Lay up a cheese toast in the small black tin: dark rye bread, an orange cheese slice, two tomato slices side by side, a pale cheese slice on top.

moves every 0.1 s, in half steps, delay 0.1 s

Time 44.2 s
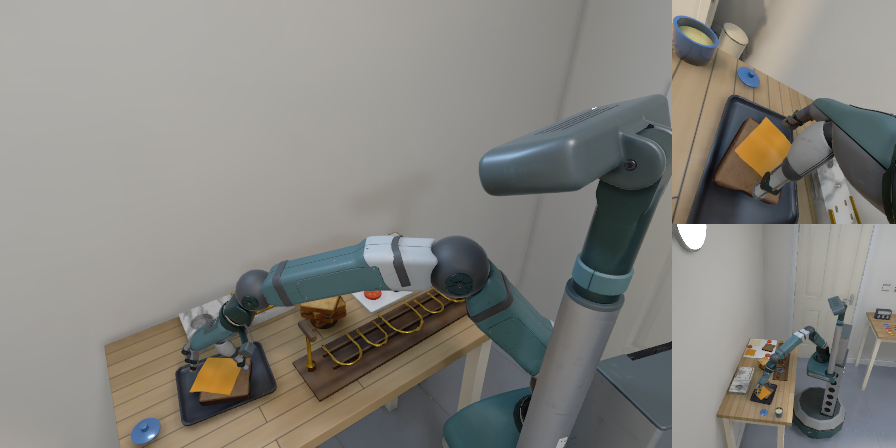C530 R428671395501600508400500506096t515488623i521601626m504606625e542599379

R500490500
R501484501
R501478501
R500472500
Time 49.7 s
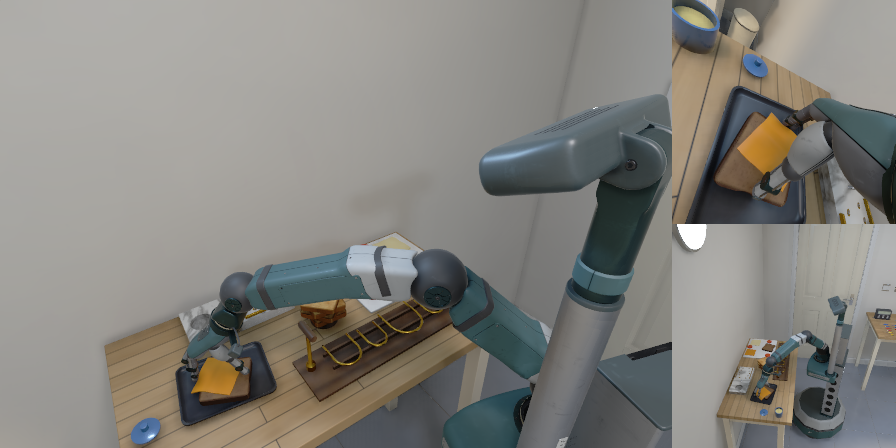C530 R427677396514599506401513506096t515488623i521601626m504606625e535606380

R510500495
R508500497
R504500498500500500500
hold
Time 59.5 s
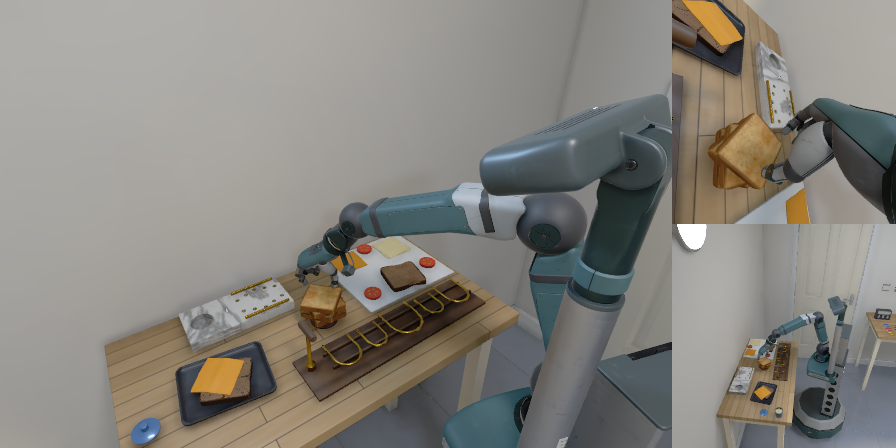C530 R483657447509597524403503526038t515510624i515584625m506543574e578582382

R596514554508512500500
R595524550510512498500
R583542539508508497500
R570552527508504497500
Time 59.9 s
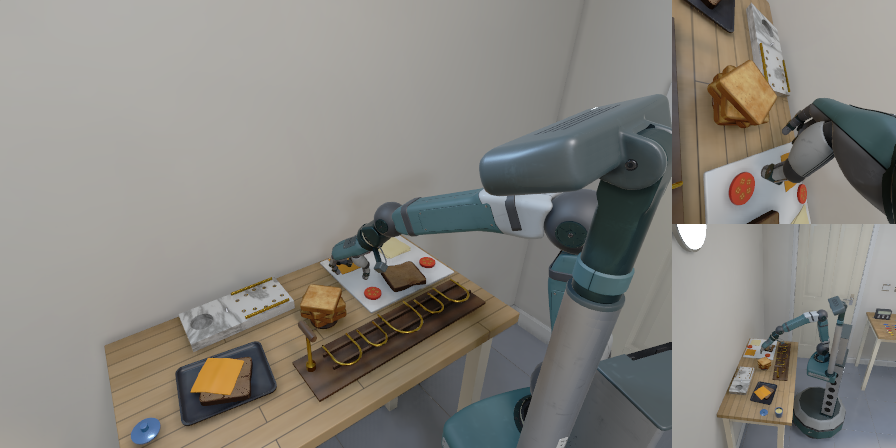C530 R505661459512595530406501535038t515510624i515584625m506543574e587580378

R548542519507504498500
R530528511
R517516508501502499500
R512510505
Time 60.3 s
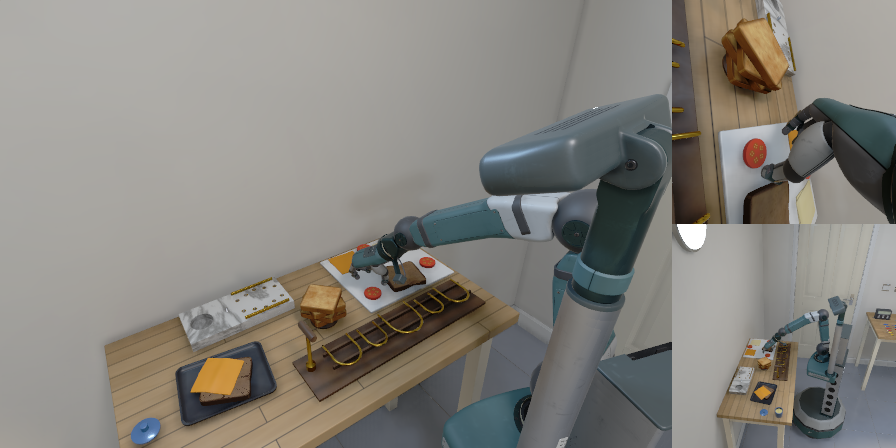C530 R514669462514593534407500537038t515510624i515584625m506543574e588580378

hold
hold
hold
R501516499
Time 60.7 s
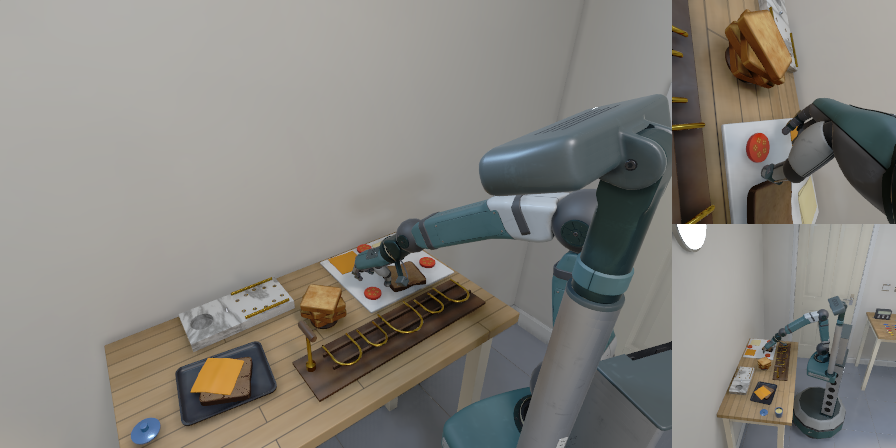C530 R515670462514593534407501538038t515510624i515584625m506543574e588580378

R504532496
R503534497
R501526499
R500522500
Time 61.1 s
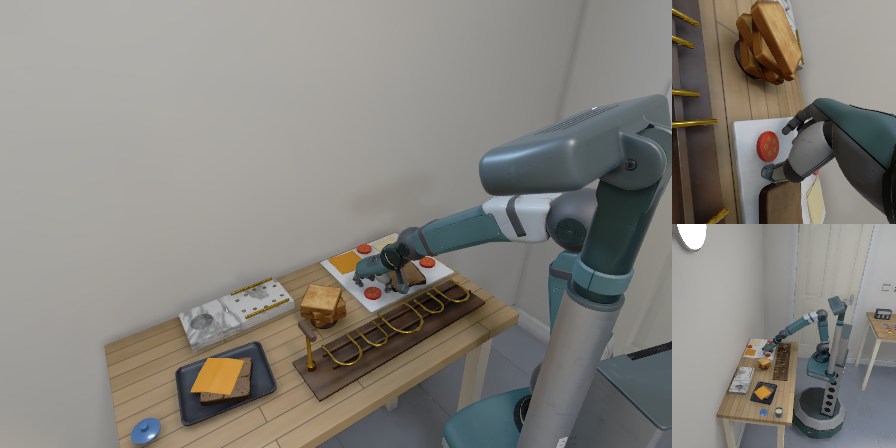C530 R516676462514593534407501538038t515510624i515584625m506543574e587580380

R500516500
R500508500
hold
hold
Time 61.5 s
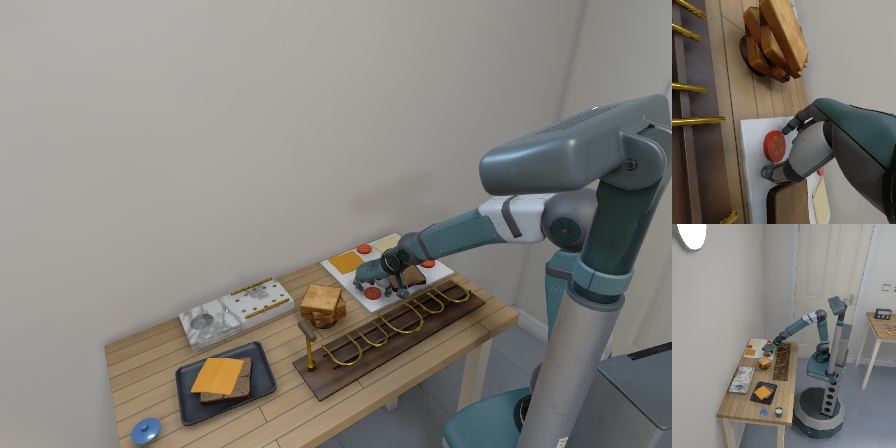C530 R516679462514593534407501538038t515510624i515584625m506543574e586581381

Rt500507500i500494500
Rt500513500i500488500
Ri500488500
Rt500502500i500499500m500500499
Rt500502500i500499500m500500498
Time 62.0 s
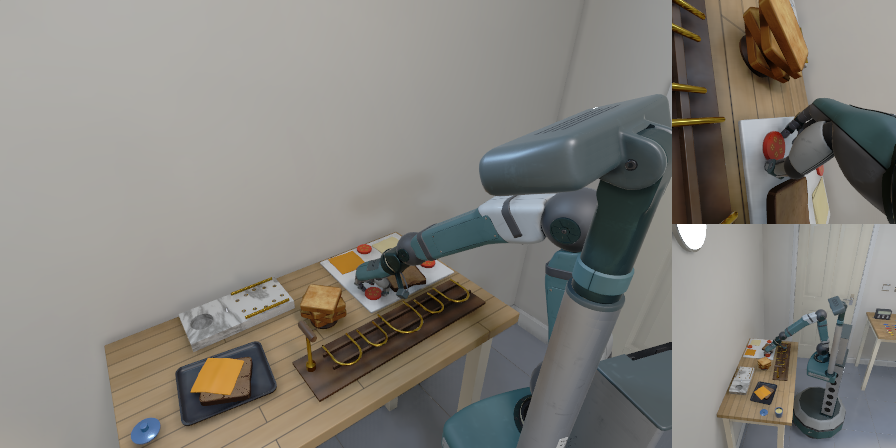C530 R516679462514593534407501538027t515518625i515577626m506543573e586581381

Ri501498500
R501502499m500500498
R499502486499500501500
R496502472496500502500
R492502458494498500500
R492502452494496500500t501503499
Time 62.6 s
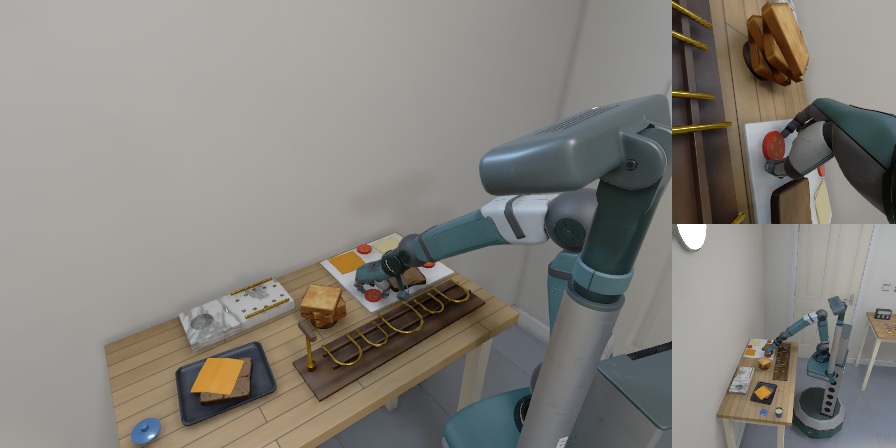C530 R515679458513594532407500537026t514519625i515576626m506543572e587580379

R493502454496496502500
R494502462497496500500
R494502476
Rt500502500i500497499
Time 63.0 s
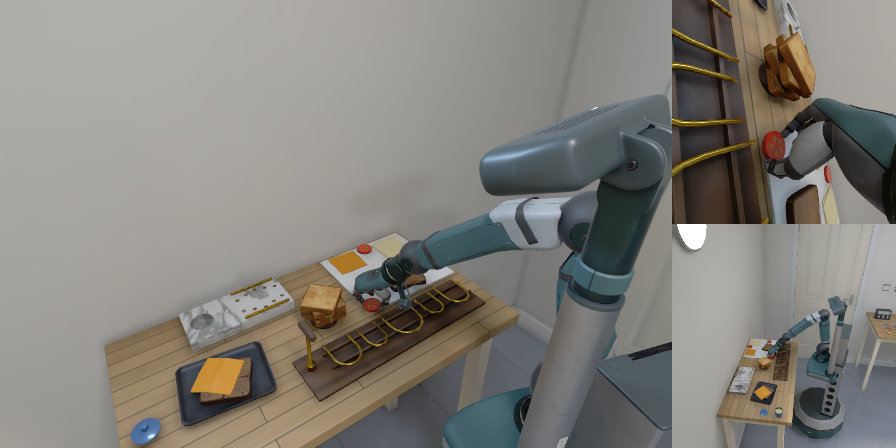C530 R514679449511595530406500534025t515519624i515577626m506543572e590580375

R499500499500500500500
hold
hold
Rt501500500i501500500
